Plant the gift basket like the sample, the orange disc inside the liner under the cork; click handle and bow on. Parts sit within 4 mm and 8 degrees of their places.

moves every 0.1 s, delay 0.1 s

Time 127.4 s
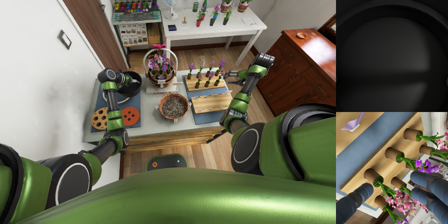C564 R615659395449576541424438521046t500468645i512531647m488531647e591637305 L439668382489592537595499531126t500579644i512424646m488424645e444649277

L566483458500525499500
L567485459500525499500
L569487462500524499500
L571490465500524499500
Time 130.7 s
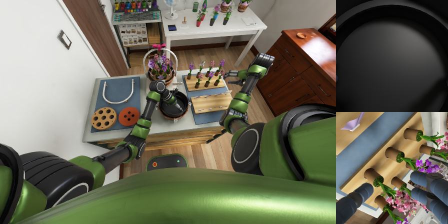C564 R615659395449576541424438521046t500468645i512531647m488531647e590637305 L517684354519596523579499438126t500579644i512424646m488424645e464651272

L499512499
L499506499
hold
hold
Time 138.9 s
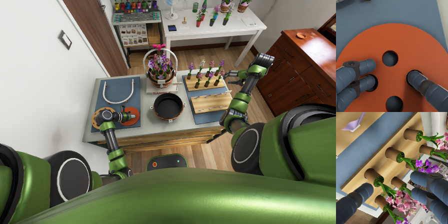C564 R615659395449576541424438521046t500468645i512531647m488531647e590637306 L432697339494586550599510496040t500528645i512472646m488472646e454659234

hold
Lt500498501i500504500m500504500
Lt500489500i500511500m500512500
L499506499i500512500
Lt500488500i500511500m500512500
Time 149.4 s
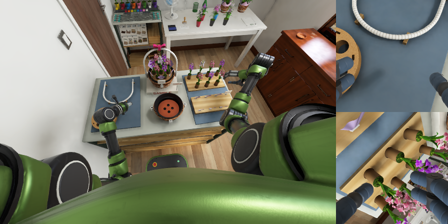C564 R615659395449576541424438521046t500468645i512531647m488531647e591637305 L422676342463579550584505555095t500557646i512445647m488445647e456658228

L431525484499471502500
L432524484499471502500
L438522485500474502500
L446519487500478502500
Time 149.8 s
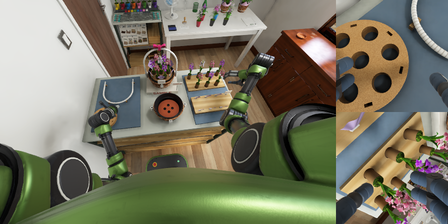C564 R615659395449576541424438521046t500468645i512531647m488531647e591637305 L399684336448579534561507579095t500557646i512445647m488445647e457658229

L459514490500483502500
L471509492500487501500
L484505495
hold
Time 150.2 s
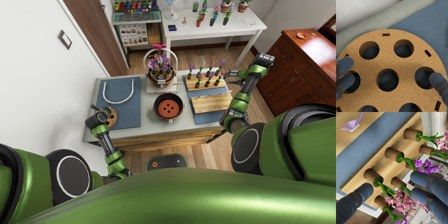C564 R615659395449576541424438521046t500468645i512531647m488531647e591637305 L387688333443578524547507588095t500557646i512445647m488445647e456658232

L497500499
hold
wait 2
L503507496
L506514494
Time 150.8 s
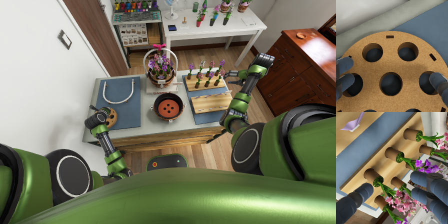C564 R615659395449576541424438521046t500468645i512531647m488531647e591637305 L387689333442578524546507588095t500557646i512445647m488445647e456658232

L503518495
L498516498
L495510500
L496505500
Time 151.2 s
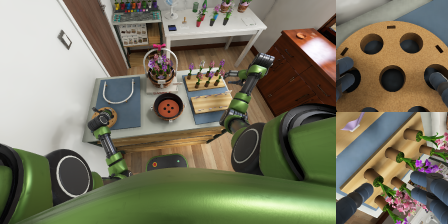C564 R615659395449576541424438521046t500468645i512531647m488531647e591637305 L387694332442578524546507588095t500557646i512445647m488445647e457658230

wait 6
L500500499
hold
L500500499
hold
hold
Lt500493500i500508500m500507500
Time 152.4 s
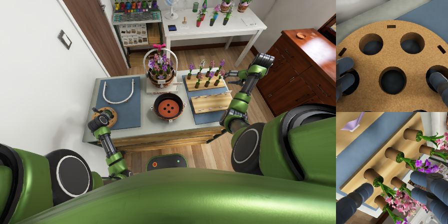C564 R615659395449576541424438521046t500468645i512531647m488531647e591637305 L387695332442578524546507588095t500557646i512445647m488445647e457658230

Lt500489500i500511500m500511500
Lt500489500
Lt500491500i500507500m500507500
Lt500477497i500517499m500517499
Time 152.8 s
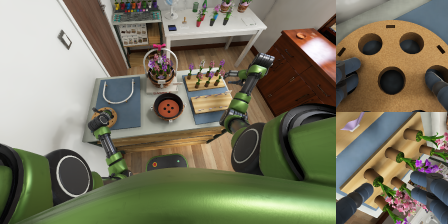C564 R615659395449576541424438521046t500468645i512531647m488531647e591637305 L387695332442578524546507588077t500548646i512454647m488453647e457658230

Lt500462491i500528496m500530496
L499495499t500463491i500526496m500532495
L499487499500500500500t500465491m500534494
L503478500500501500500t500475495i500500501m500532496
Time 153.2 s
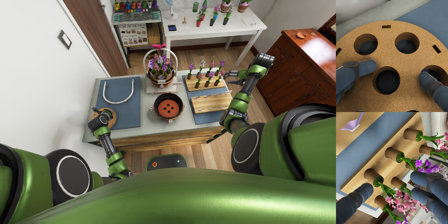C564 R615659395449576541424438521046t500468645i512531647m488531647e591637305 L387693332442578524547508588057t500537644i512479643m488447647e457658230

L510471502500504500500t500484497i500485503m500529497
L524469506500508500500t500493500i500489503m500524499
L540469510500513500500t500498500i500489502m500520499
L555471513500515500500t500499501i500494501m500518500
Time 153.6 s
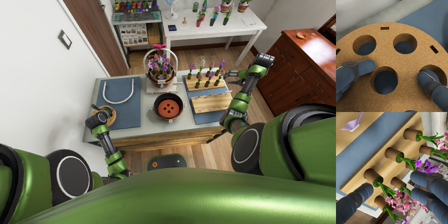C564 R615659395449576541424438521046t500468645i512531647m488531647e591637305 L394684334444578528553508584063t500539645i512470646m488448646e457658230

L564474515500517499500t500499500i500494500m500515500
L569477516500517499500t500498500i500495500m500512500
L571480517500518498500t500497500i500496500m500509500
L573481517501518498500t500497500i500495501m500510500
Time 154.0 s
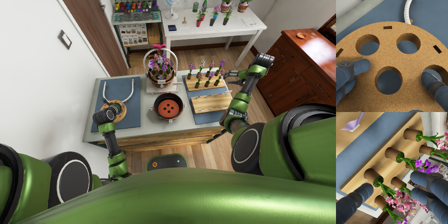C564 R615659395449576541424438521046t500468645i512531647m488531647e591637305 L417675341451578538569508572069t500544646i512464646m488451646e455658228

L573482516501517498500t500497500
L573482515501517499500t500497500m500509500
L573482514500517499500t500497500
L574483512500517498500i500498500
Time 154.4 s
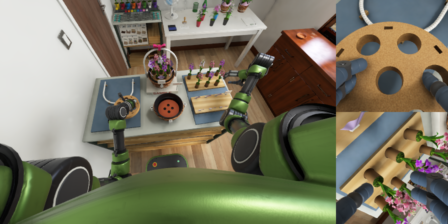C564 R615659395449576541424438521046t500468645i512531647m488531647e591637305 L442669347460578548582507557072t500545646i512461647m488452647e453658230

L574483510501517498500i500499500m500508500
L575484508501518498500t500497500
L576486505501518499500
L576489503501518500500t500496500i500501500
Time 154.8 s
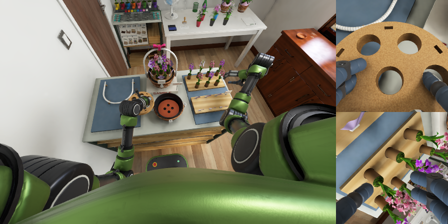C564 R615659395450576541424438521046t500468645i512531647m488531647e591637305 L467664350471578555592506539072t500545646i512460647m488452647e452659237

L576493502501518500500t500495500m500509500
L575498501501519500500t500494500i500502500
L574503500500519500500
L565511499500518501500t500495500i500501500
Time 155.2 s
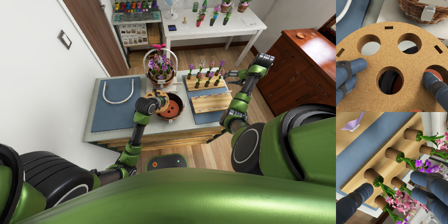C564 R615659395449576541424438521046t500468645i512531647m488531647e591637305 L493663352483578561598507519071t500545646i512461647m488452647e455658244

L549520498500515501500
L531525499500511500500t500496500i500499500m500508500
L514526499
L504520499
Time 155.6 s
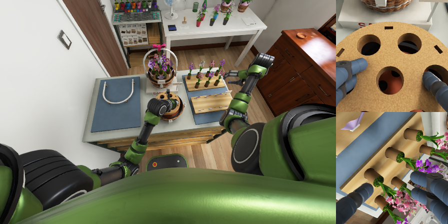C564 R615659395449576541424438521046t500468645i512531647m488531647e590637305 L507671352491578562600508505072t500545646i512461647m488452647e456658245

L500511498500501500500
hold
hold
L499499499
hold
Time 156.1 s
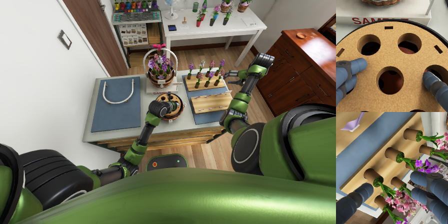C564 R615659395449576541424438521046t500468645i512531647m488531647e590637305 L508674352491578562600508504072t500545646i512461647m488452647e456658245

hold
L499499499
L500503499501501500500
L501510499503501499500
L502515498504501499500
L501517498
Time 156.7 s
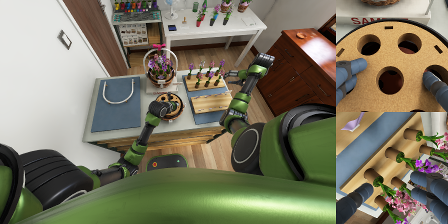C564 R615659395449576541424438521046t500468645i512531647m488531647e590637305 L508676352492577564600507504072t500545646i512461647m488452647e455658243

L500513498502500500500
hold
hold
hold
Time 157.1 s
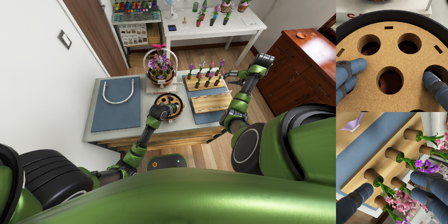C564 R615659395449576541424438521046t500468645i512531647m488531647e591637305 L508680352492575566600507504072t500545646i512461647m488452647e454658241

hold
L499499498
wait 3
Lt500504500i500490500m500491500
Lt500507500i500482500m500484500
Lt500510500m500481498
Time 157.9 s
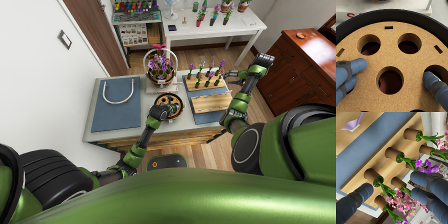C564 R615659395449576541424438521046t500468645i512531647m488531647e590637305 L508680352492575566600507504076t500547646i512457647m488449647e454658241

L499500498t500505500m500490499
Lt500499500m500501500
Lt500496500m500506501
Lt500496500m500506501
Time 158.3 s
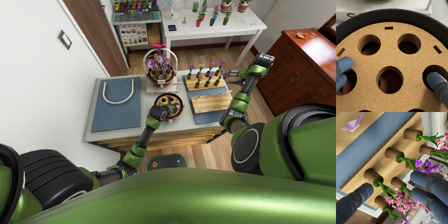C564 R615659395449576541424438521046t500468645i512531647m488531647e590637305 L508680352492575566600507504095t500552646i512444647m488437646e454659241

Li500499500m500504500
hold
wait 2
L499489499
L499478499500501500500
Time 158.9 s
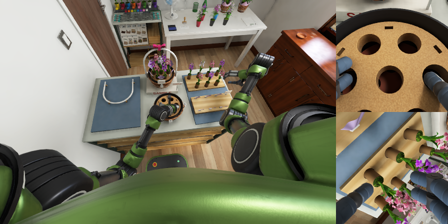C564 R615659395449576541424438521046t500468645i512531647m488531647e590637305 L508680352492575566600507504090t500549646i512443647m488443647e454659241

L499466498500506501500
L500459497501512502500
L500452494502521504500
L500448491502527505500
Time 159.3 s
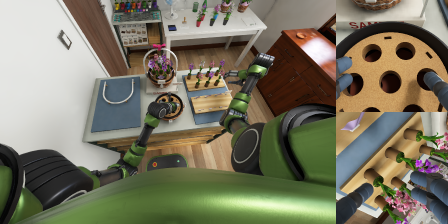C564 R615659395449576541424438521046t500468645i512531647m488531647e590637305 L508669351497575566599509495090t500549646i512443647m488443647e456658244

L500449490503530505500
L500453490503528505500
L500463492502523504500
L500474494501517503500
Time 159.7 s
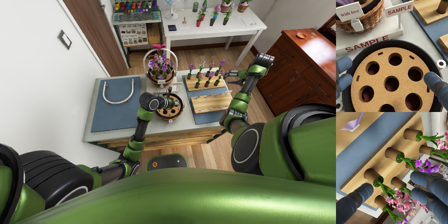C564 R615659395449576541424438521046t500468645i512531647m488531647e591637305 L509652348515573567592515463090t500549646i512443647m488443647e458657252

L499485496
hold
L499498498500501500500
hold
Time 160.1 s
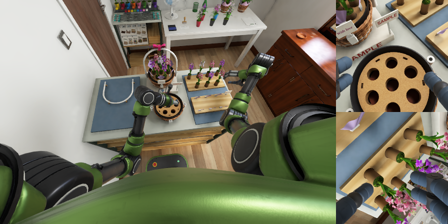C564 R615659395449576541424438521046t500468645i512531647m488531647e590637305 L509647347521573565587517453090t500549646i512443647m488443647e459657255

hold
L499506500499496499500t500507500i500502500m500502500
L499513502499492499500
L498523504498486498500
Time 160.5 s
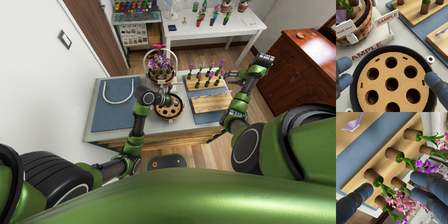C564 R615659395449576541424438521046t500468645i512531647m488531647e590637305 L509649347519573565588516456093t500554646i512444647m488444647e459657254

L498531505497481498500
L497539506496477497500
L497544506496474496500
L497542506497475496500
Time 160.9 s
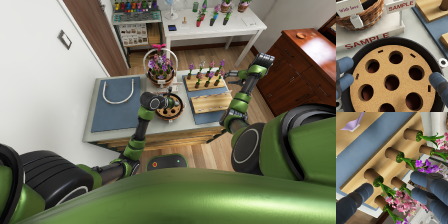C564 R615659395449576541424438521046t500468645i512531647m488531647e590637305 L509661350505576565597512479095t500556646i512444647m488444647e457658248

L497538505498478496500
L497528504499483497500
L498521502499488498500
L499511501
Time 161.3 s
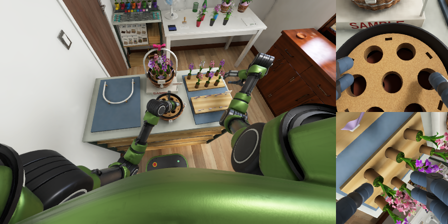C564 R615659395449576541424438521046t500468645i512531647m488531647e590637305 L507672352493577563600508501095t500556646i512444647m488444647e456658245

hold
L499500499500499500500
hold
hold
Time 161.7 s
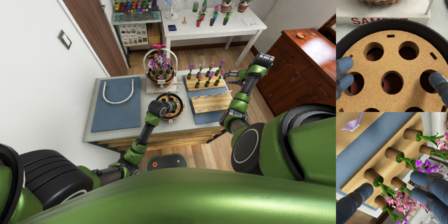C564 R615659395449576541424438521046t500468645i512531647m488531647e590637305 L508674352492578562600508504095t500556646i512444647m488444647e456658245

L499499499
L499503497
L499511494
L499516494
L498517499
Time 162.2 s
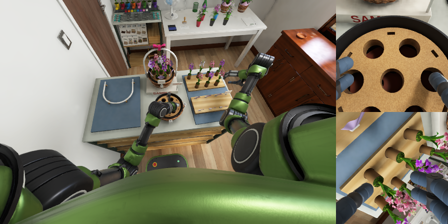C564 R615659395449576541424438521046t500468645i512531647m488531647e590637305 L508677351492578562600508504095t500556646i512444647m488444647e455658243

L498512503
hold
L499502501
hold
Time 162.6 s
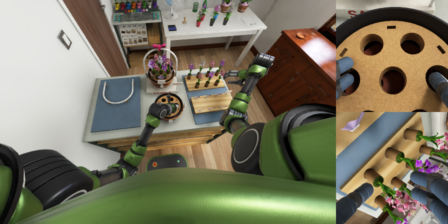C564 R615659395449576541424438521046t500468645i512531647m488531647e590637305 L507680352492578562600508504095t500556646i512444647m488444647e455658243

L499500499
hold
Lt500497500i500503500m500504500
Lt500489500i500511500m500512500
Li500511500
Lt500491500i500507500m500508500
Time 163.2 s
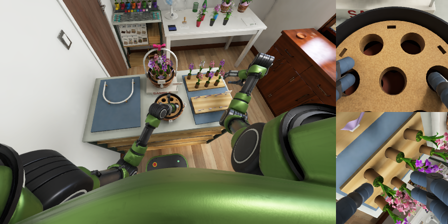C564 R615659395449576541424438521046t500468645i512531647m488531647e590637305 L507680352492578562600508504083t500550646i512450647m488450647e455658243

Lt500477497i500516499m500517499
Lt500462491i500527496m500529496
L499498499t500463491i500526496m500531496
L498492499t500464490m500534494
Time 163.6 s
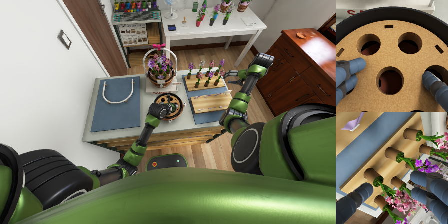C564 R615659395449576541424438521046t500468645i512531647m488531647e590637305 L507680352492578562600508503065t500542645i512470645m488452646e455658243

L497484499t500474495i500505499m500531496
L497475499t500484498i500495502m500527498
L498472499501499499500t500492500i500489503m500523499
L500478499t500495501i500485503m500519500
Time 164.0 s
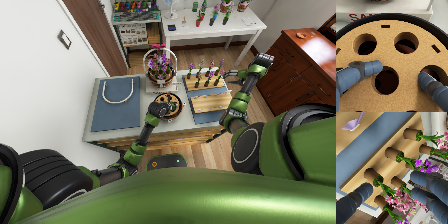C564 R615659395449576541424438521046t500468645i512531647m488531647e590637305 L507675352492578562600508504059t500539644i512478644m488448646e456658244

L502488498500500500500t500497501i500487502m500517500
L502501497t500497500m500514500
L501509498t500497500i500494500m500512500
L499509498i500495500
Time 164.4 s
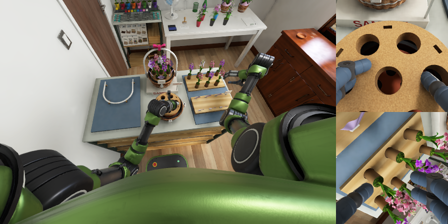C564 R615659395449576541424438521046t500468645i512531647m488531647e590637305 L508671352492578563600507504069t500544646i512465647m488451647e456658245

Lt500496500m500510500
Lt500496500
L499500499t500497500i500498500m500509500
hold
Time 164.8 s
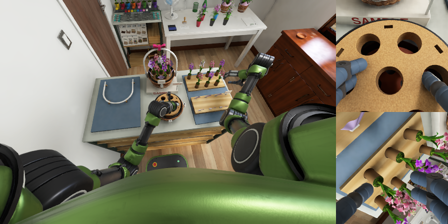C564 R615659395449576541424438521046t500468645i512531647m488531647e591637305 L508673352492578562600507504072t500545646i512461647m488452647e456658244

hold
L501506499t500494499i500502500m500512499
L503512499500500501500t500491499i500503500m500514499
L503516499i500504500
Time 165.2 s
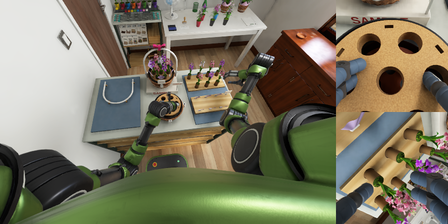C564 R615659395449576541424438521046t500468645i512531647m488531647e590637305 L508676352491578562600508504071t500545645i512462647m488453647e456658244

L501515499t500492500i500502500m500511500
L500510499t500494500i500499500m500510500
Lt500495500m500509500
Li500498500
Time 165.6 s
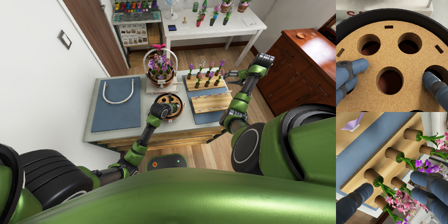C564 R615659395449576541424438521046t500468645i512531647m488531647e591637305 L509680352491578562600508504071t500545645i512462647m488452647e456658244

Lt500496500i500498500m500509499
Li500498500
Lm500508500
L499500498
L499500498501501500500t500496500i500499500
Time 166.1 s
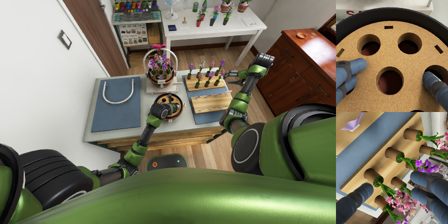C564 R615659395449576541424438521046t500468645i512531647m488531647e590637305 L509680352491578562600508504072t500545645i512460647m488452647e456658243

hold
hold
hold
Lt500504500i500489500m500491500
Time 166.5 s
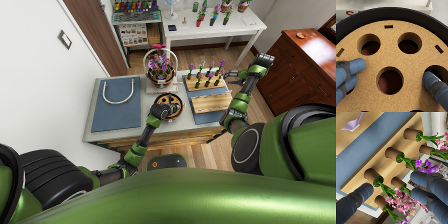C564 R615659395449576541424438521046t500468645i512531647m488531647e591637305 L509680352492577563600508503072t500545645i512460646m488452647e455658243

Lt500507500i500483500m500484499
Lt500510500m500481498
Lt500504500m500490499
Lt500499500m500501500
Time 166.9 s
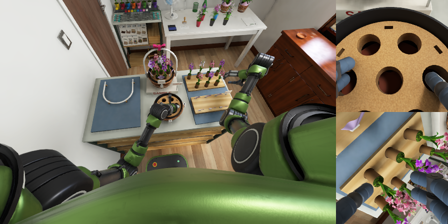C564 R615659395449576541424438521046t500468645i512531647m488531647e590637305 L509680352492577563600508503096t500553646i512444647m488435646e455658243

Lt500496500m500506501
Lm500506501
Lt500498500m500504500
hold
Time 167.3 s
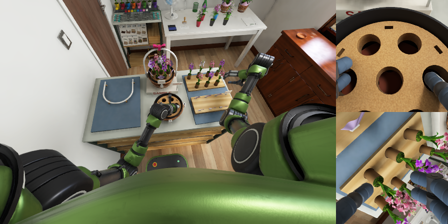C564 R615659395449576541424438521046t500468645i512531647m488531647e590637305 L509680352492577563600508503089t500549645i512443647m488442646e455658243

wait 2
L499489498
L499478498501501500500
L500466498501505501500
L500460496502511502500
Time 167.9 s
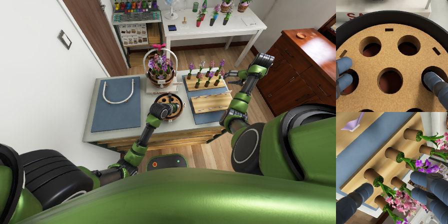C564 R615659395449576541424438521046t500468645i512531647m488531647e590637305 L509676351492577563600508502089t500549645i512443647m488443646e456658244

L500453494502520503500
L500448491503528504500
L500449490504531504500
L499453490504529504500
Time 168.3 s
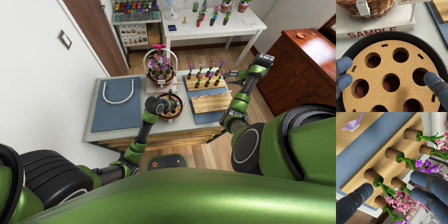C564 R615659395449576541424438521046t500468645i512531647m488531647e590637305 L509660350505575566597512479089t500549645i512443647m488443646e457658249

L499463491503523503500
L499473493503517502500
L499485496
L499493498
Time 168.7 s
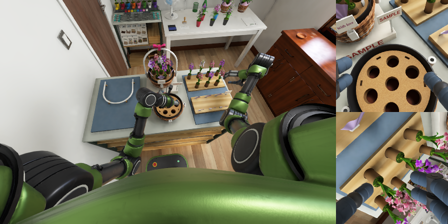C564 R615659395449576541424438521046t500468645i512531647m488531647e590637305 L510648347520573566587517455089t500549645i512443647m488443646e459657254

hold
hold
L499506500499496500500t500508500i500501500m500502500
L499513501498492499500
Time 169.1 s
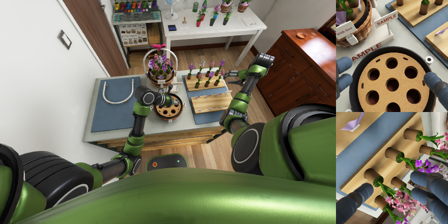C564 R615659395449576541424438521046t500468645i512531647m488531647e591637305 L510647347520573566587517454090t500550646i512443647m488443646e459657255

L499524503497486498500
L498531504497482497500i500501500
L497539506497477496500
L497544506496475496500
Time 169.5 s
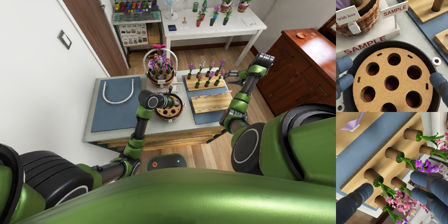C564 R615659395449576541424438521046t500468645i512531647m488531647e590637305 L509657349510575566595513471096t500557646i512444646m488444646e457658249

L497543506497475496500
L497538505497478497500
L497529504498483497500
L498520503499488498500
